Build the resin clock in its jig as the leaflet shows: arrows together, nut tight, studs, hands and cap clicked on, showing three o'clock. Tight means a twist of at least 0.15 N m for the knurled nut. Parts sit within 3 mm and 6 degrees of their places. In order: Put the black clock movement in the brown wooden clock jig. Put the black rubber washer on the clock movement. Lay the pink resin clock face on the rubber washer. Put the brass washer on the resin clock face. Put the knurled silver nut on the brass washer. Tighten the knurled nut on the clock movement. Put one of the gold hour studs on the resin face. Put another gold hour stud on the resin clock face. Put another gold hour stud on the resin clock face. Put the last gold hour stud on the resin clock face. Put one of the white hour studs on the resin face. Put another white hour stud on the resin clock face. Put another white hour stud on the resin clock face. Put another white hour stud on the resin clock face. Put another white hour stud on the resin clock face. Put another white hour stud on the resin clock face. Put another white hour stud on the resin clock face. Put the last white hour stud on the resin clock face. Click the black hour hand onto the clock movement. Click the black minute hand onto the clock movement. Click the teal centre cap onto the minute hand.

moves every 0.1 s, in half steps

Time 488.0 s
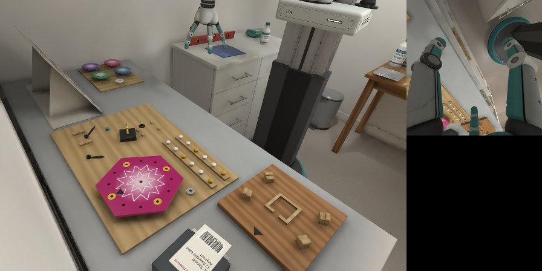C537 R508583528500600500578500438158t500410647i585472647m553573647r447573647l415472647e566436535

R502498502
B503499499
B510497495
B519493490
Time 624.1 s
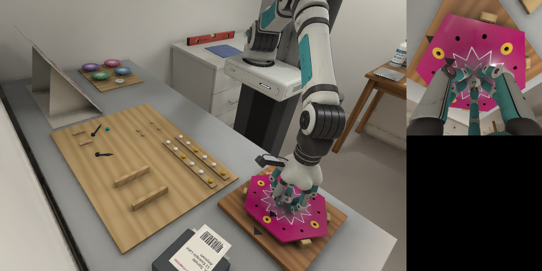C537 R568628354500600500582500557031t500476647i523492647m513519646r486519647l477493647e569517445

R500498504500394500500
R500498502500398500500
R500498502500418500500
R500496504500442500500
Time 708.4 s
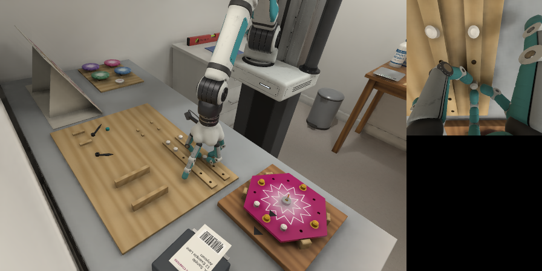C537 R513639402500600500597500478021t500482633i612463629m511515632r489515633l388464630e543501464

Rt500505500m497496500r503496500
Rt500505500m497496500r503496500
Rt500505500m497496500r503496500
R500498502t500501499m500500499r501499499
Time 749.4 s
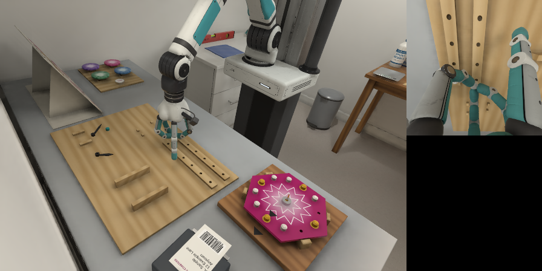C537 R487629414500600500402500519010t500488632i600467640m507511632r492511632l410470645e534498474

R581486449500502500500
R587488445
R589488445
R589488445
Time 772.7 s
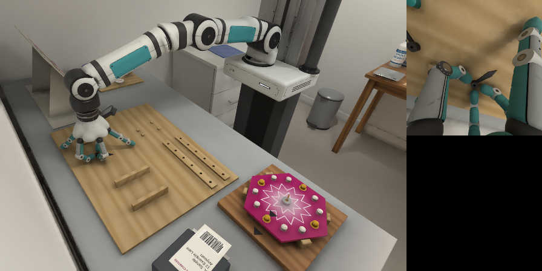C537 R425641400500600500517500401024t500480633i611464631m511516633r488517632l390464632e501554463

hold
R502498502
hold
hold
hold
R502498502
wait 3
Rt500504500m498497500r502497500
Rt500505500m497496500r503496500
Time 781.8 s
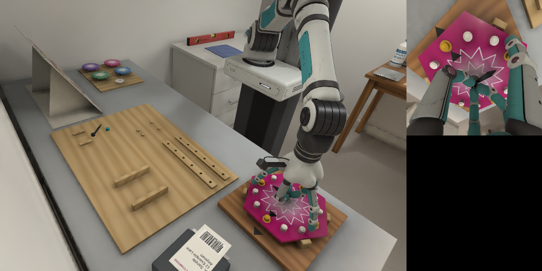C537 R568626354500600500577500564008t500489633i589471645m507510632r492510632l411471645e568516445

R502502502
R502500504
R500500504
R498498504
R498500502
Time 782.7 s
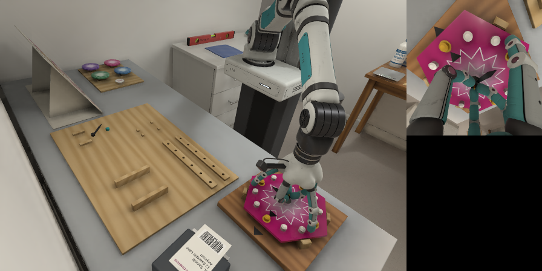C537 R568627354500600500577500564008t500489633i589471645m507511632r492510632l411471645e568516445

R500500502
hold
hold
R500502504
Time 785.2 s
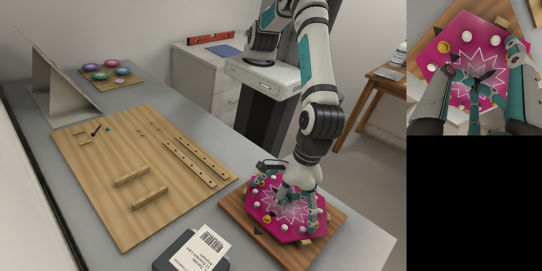C537 R568628354500600500577500564013t500486633i590471645m508512632r491512632l411471645e569517445

Rt500494500i515495490m504505500l487496493
R500496504i514495490m502502500r498503500l487496492
R500492504i512496491r500500501l488496492
R500486502i509497493l490497492
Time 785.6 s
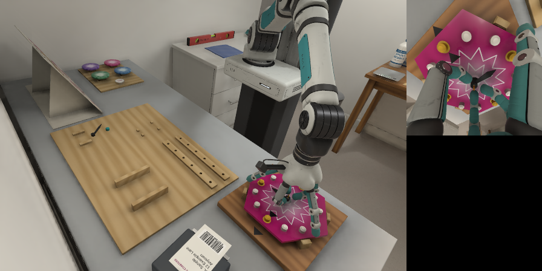C537 R568628354500600500577500564025t500480632i606465635m511516632r488517632l396466636e568517445

R500480502i506498495l492497493
R500468502
R500460504
R500464504i501500499
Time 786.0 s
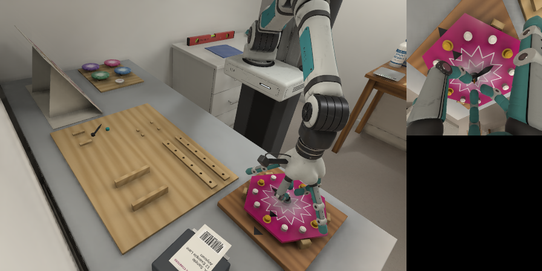C537 R568622354500600500577500564024t500480633i612463630m511516632r488516633l388464630e569514447

R500476504
R500486502
Ri502499498
hold
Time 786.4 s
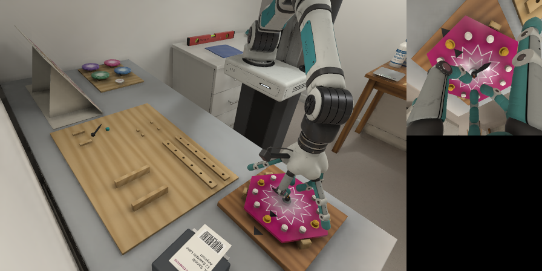C537 R568619354500600500577500564024t500480633i611464631m511516632r488516633l388463629e569513448

hold
R488498509i501500499
R473500516500504500500
R445502525500508500500
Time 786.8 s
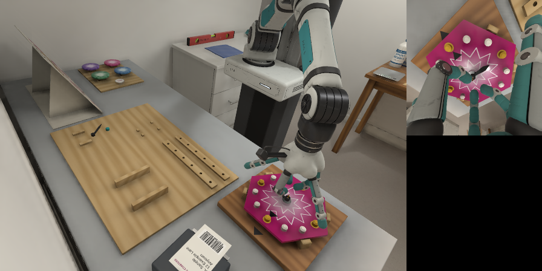C537 R565619356500600500577500563024t500480633i613463629m511516632r488516633l388463629e567512448

R424504534500510500500
R408506543498512500500
R403506548500514500500
R399506550500516502500
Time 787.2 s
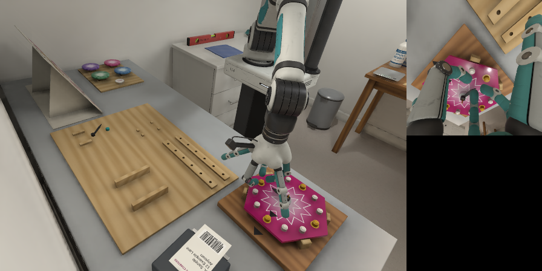C537 R547621364501600500583500556024t500480633i613463629m511516632r488516633l388463629e560508453

R399508548500516502500
R399508548500514500500
R397506548500514500500
R397506550500514502500
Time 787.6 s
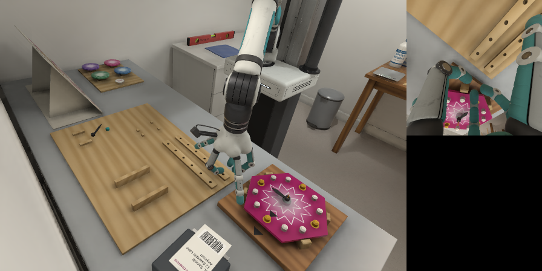C537 R525623374501600499588500547024t500480633i613463629m511516632r488516633l388463629e550505457

R399506550500514502500
R399506548500514500500
R399508548500516500500
R399508548500516502500
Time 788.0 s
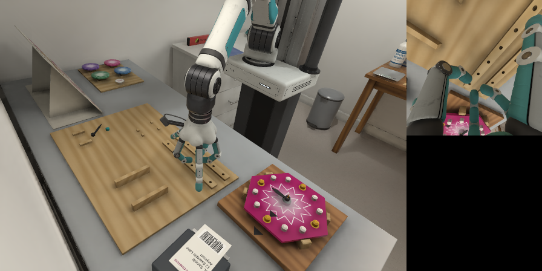C537 R503625384501600499593500537024t500480633i613463629m511516632r488516633l388463629e541506461

R399508548500514502500
R399506548500514500500
R399506548500514500500
R399506548500516502500
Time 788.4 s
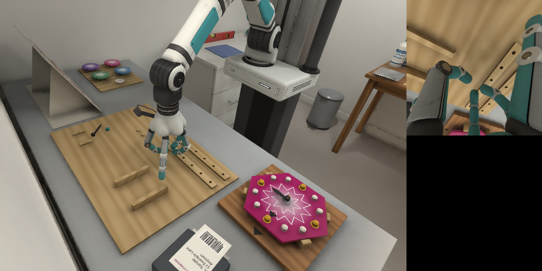C537 R481627394501600499596499527024t500480633i613463629m511516632r488516633l388463629e531508464

R399508550500516502500
R399508548500514502500
R399508548500514500500
R399506548500514500500
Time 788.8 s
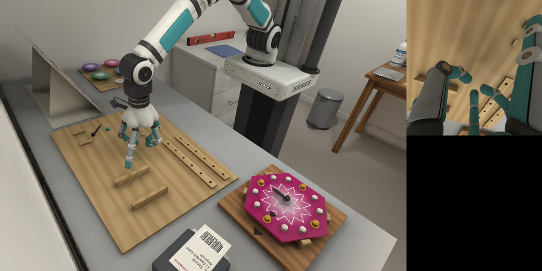C537 R459629404501600499599500516024t500480633i613463629m511516632r488516633l388463629e520514467

R399506550500514502500
R399508548500516502500
R399508548500516500500
R399508548500514500500
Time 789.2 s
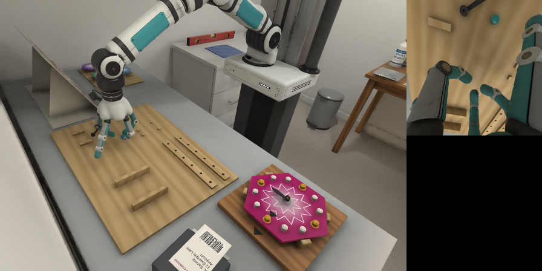C537 R437631414501600500600499504024t500480633i613463629m511516632r488516633l388463629e509522471

R399508548500514502500
R406506543500514502500
R416506539500512502500
R440504530500508502500
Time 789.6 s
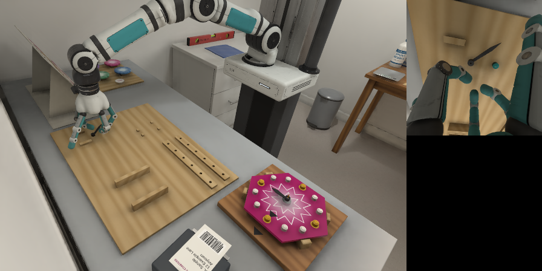C537 R417632423500600500600499495024t500480633i613463629m511516632r488516633l388463629e499536474

R463502520500506502500
R484498509
hold
hold
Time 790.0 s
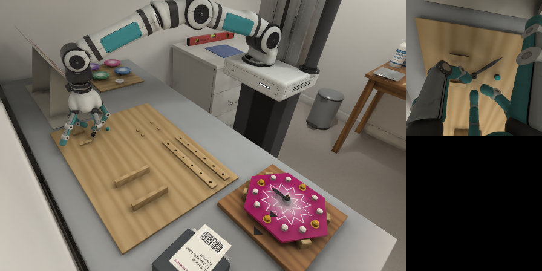C537 R412633425500600500600500492024t500480633i613463629m511516632r488516633l388463629e496541475

hold
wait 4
R502508502
R502518502
R502528502
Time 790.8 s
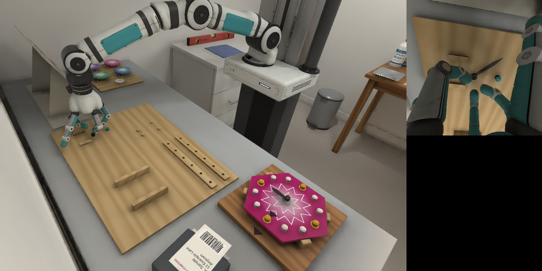C537 R412635425500600500600500492024t500480633i613463629m511516632r488516633l388463629e496541475

R502530500
R504526502
R502518502
hold
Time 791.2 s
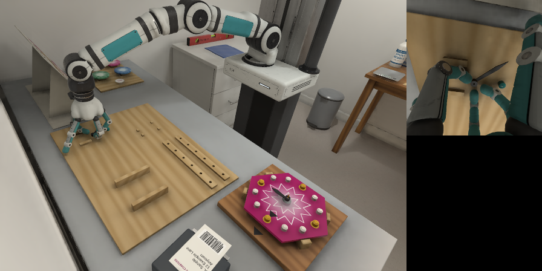C537 R412641425500600500600500492024t500480633i613463629m511516632r488516633l388463629e496544474

hold
hold
Rt500503500m498497500r502497499
Rt500505500m498496500r503496499
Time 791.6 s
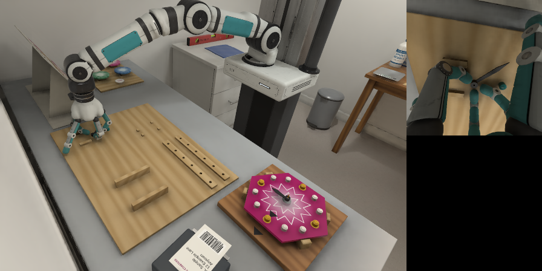C537 R412641425500600500600500492021t500481633i613463629m511515632r489515632l388463629e495544474

Rt500505500m498496500r503496500
Rt500505500m497496500r503496500
Rt500505500m497496500r503496500
Rt500505500m497496500r503496500
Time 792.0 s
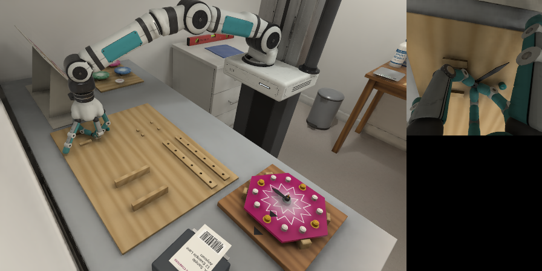C537 R412641425500600500600500492010t500487633i613463629m508511633r492511633l388463629e495544474

Rt500501500m500500499r501500500
Rt500503497i497501502m498498497r502498497l502501502
Ri496501504l503501503
Rt500504497i495502504m497496498r502496497l504501503
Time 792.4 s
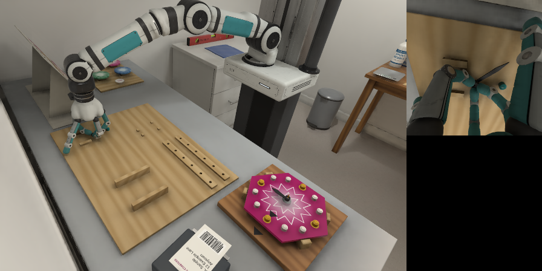C537 R412641425500600500600500492009t500488632i611464631m508511632r493511632l390464631e495544474

Ri496501504l504501504
hold
Ri498501502l503501502
R502492502i501500499l500500499
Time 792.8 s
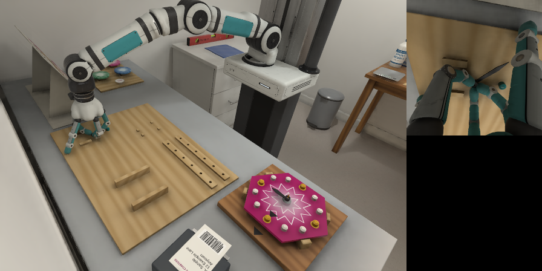C537 R412641425500600500600500492009t500488633i607465635m507510633r492510632l394465635e495544475

R502480502l499500499
R512470497500508500500i501499499l500501500
R529464488500520500500t500505497i499500501r503497498l502501502
R551470477500536500500
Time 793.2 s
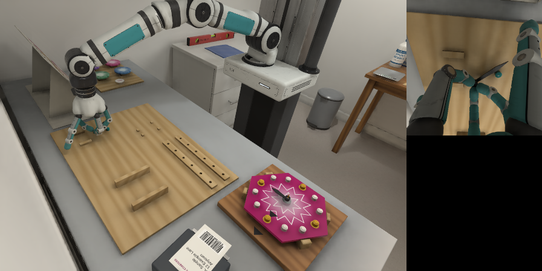C537 R416635423500600500598500482008t500488633i608465634m507510633r493510633l394466635e497539474

R572478468500550500500t500506496m497496496r504496497l503501502
R586486463500560500500
R590488463500564498500t500506495m496495495r504495496l502501502
R590488463500564498500
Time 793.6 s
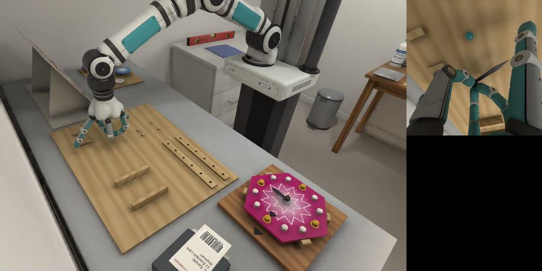C537 R434633415500600500581500441008t500488633i607465635m508510633r493510633l396467637e506526471

R590488461500564500500t500508494m495494495r504494495l502500502
R592488461500566500500
R592488461500566498500t500509493i499501501m494493494r505493494l501500500
R590488461500566498500
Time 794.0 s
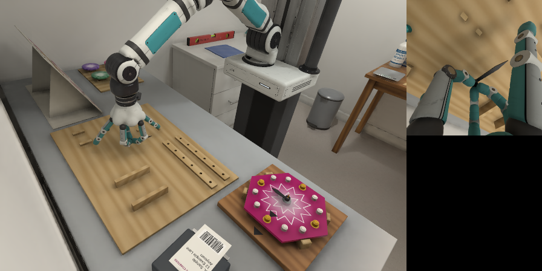C537 R454630406500600500544500410008t500488633i606466635m507510633r493510633l399467638e516517468

R590488461498566500500t500510492i498501501m494492492l501500500
R590488463498564500500i498500501r506492493l503501502
R590486463500564498500t500511491i498500501m493492492l504501503
R590488463500566498500i495501503m493491492l504502503
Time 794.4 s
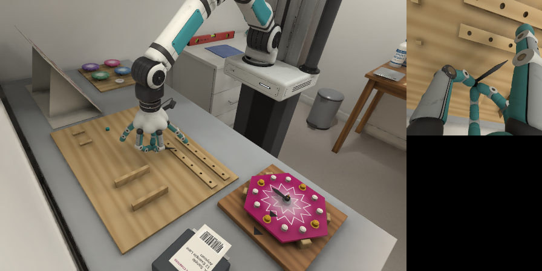C537 R473628397500600500498500400008t500488633i604466637m508510633r493510633l401468640e525511465

R590488463500566498500t500512490i494502504m493491491r506491492l503501502
R590488463500566498500i494502504m492491491
R590488461500566498500t500512489i494502503m492490490r507490491l502501501
R590488461500564500500
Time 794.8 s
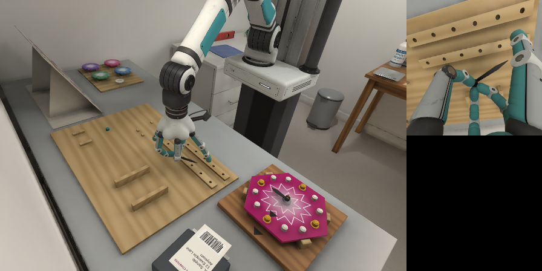C537 R492626389500600500451500413008t500488633i596469641m508510633r493510633l404469642e535507462

R590488461498564500500t500513488i496501502r507489490l503501501
R590486461498566498500t500514488i498501502m491489489r508489490l503501501
R590488463500566498500
R590488463500566498500t500515487i497501502m491488488r508488489l502501501
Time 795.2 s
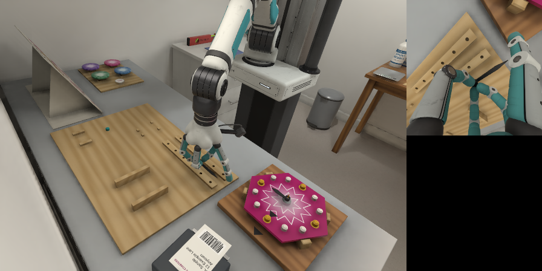C537 R511624380500600500416500446008t500488633i594470643m508510633r493510633l407470643e543506459

R590488463500566500500
R590488463500564500500t500515486m490488487l503501502
R590488463498564498500
R590488463498566498500i498501501
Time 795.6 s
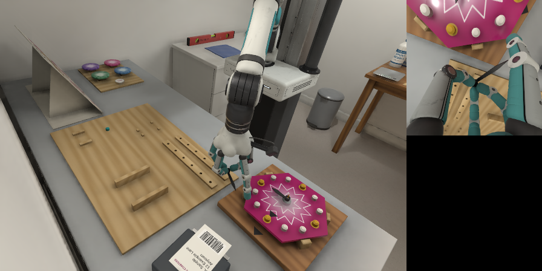C537 R531622371500600500400500491008t500489633i591470644m508510633r493510633l410471645e552506456

R590488463500566498500
R590488461500566500500
R590488461500566500500
R590488463498564500500
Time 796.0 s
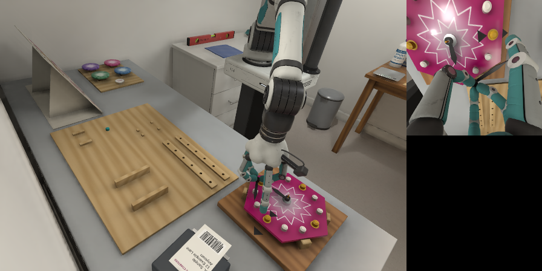C537 R550620362500600500408500538008t500488633i590471645m507510633r493510633l410471645e560508452

R588488463498564498500
R580488465500558498500
R567494474500548498500
R545504483498534500500
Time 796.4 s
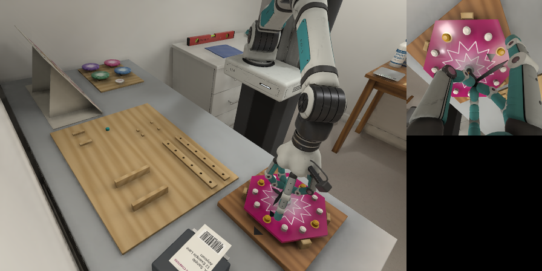C537 R566619355500600500429500571008t500488633i590471645m507510633r493510633l410471645e567512448

R524514493498518500500
R508516500500508500500
hold
hold
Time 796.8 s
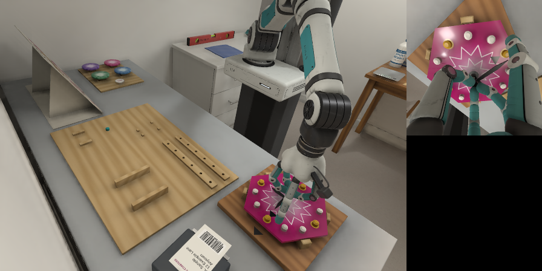C537 R568621354500600500434500575008t500488633i590471645m507510633r493510633l410471645e569514447

hold
R500498502
hold
R500500504500506500500
R502502506500512500500
R502502506
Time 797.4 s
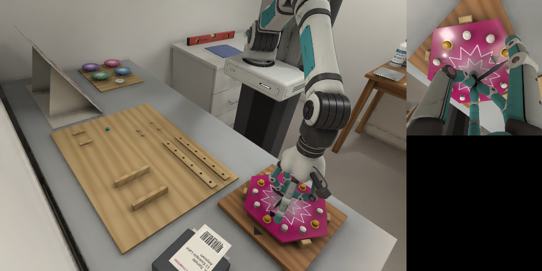C537 R568622354500600500437500578008t500488633i590471645m507510633r493510633l410471645e569514447

R502502504
R500502504
R500502504
R498502502
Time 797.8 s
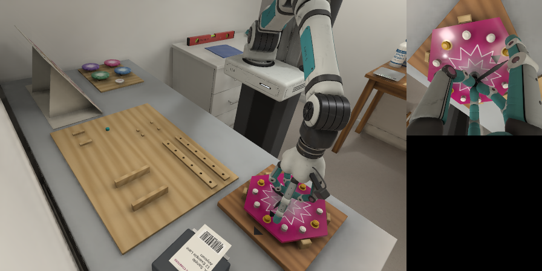C537 R568623354500600500438500578008t500488633i590471645m507510633r493510633l410471645e569514446

hold
R500498502
R502498502
R500500502
R500502504
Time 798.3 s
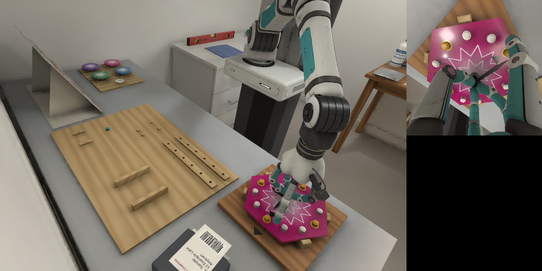C537 R568623354500600500438500578008t500488633i590471645m507510633r493510633l410471645e569515446

hold
hold
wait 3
R498498504
hold
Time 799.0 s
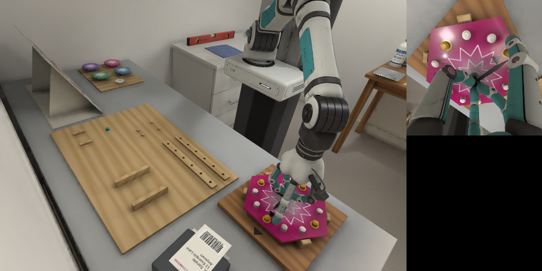C537 R568624354500600500438500578008t500488633i590471645m507510633r493510633l410471645e569515446

hold
hold
R500502504
R500506504
R500510504
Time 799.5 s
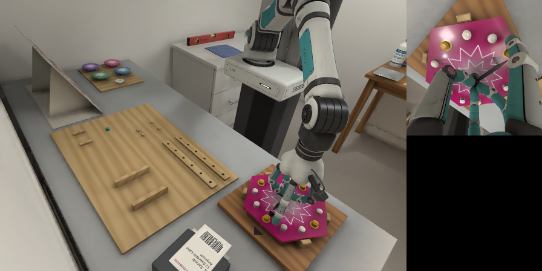C537 R568624354500600500438500578008t500488633i590471645m507510633r493510633l410471645e569515446

R500510504
R500514504
R500520504
R500522504
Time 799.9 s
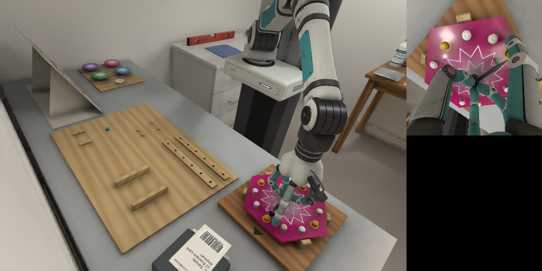C537 R568625354500600499438501578008t500488632i590471645m508510632r493510632l410471645e569516445

R498518504
R498512504i499500500m491488489r509488489l501500500
R498504504
R500496504
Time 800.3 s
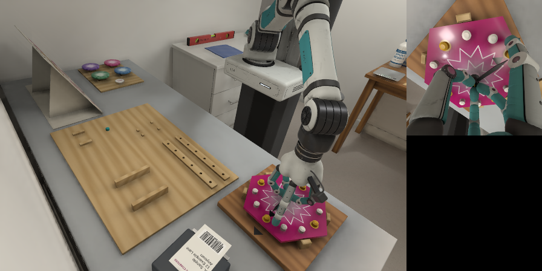C537 R568625354500600500438500578008t500488632i589471645m508510632r493510632l411471645e569516446

R500492504
R500490504
hold
hold
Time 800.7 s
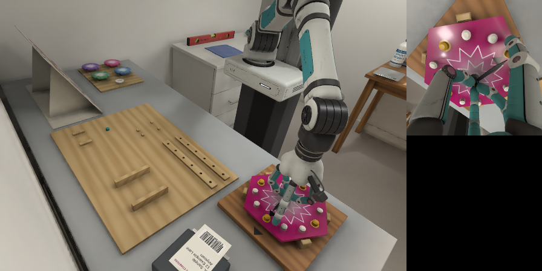C537 R568625355500600500438500578008t500488633i589471645m508510633r493510633l411471645e569515446

hold
hold
R500500502t500512490m493490491r507490491
R500506502t500504497m497497497r502496497
R500506504t500499500m500501500r500501500
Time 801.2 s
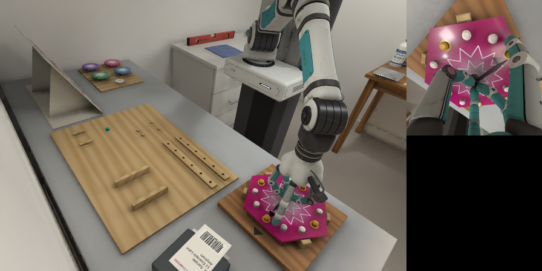C537 R568625354500600500438500578008t500488633i589471645m507510633r493510633l411471645e569515446

hold
Rt500499500m501501500r499501500
Rt500498500m501502500r499502500
Rt500496500i502499499m502503500r498504500l498499499
Rt500492500i509497495m504506500r495506500l491497495
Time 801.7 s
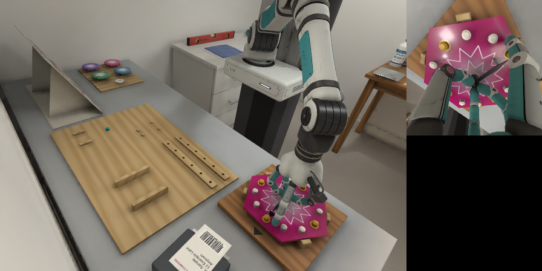C537 R568626355500600500438500578012t500486632i589471645m509512633r492512632l411471645e569516446

R500496504t500491500i513496492r496505500l487496492
R500492502t500496500i513496492m502503500l483495489
R500488502i512496492r499501500l486495491
R500484502i509497494l492497494
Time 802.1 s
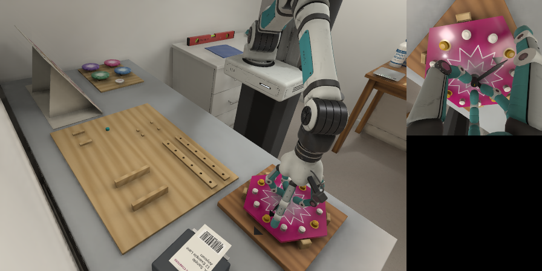C537 R568625355500600500438500578025t500479632i604466636m512516632r488517632l394466634e569515446

R500474504i508498494l494498495
R500470504i505498495
R500474502i503499497
R500480502i502499498
